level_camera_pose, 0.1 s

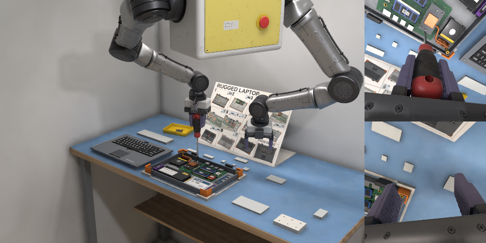R 294 710 1657, 3 98 17, 99 0 -16, 82. L 54 634 1712, 0 100 0, -94 0 35, 31. Base. Camera 829, 0 34 94, 100 1 0
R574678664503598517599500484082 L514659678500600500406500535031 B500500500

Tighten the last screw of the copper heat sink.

L514658678500600500401500483022
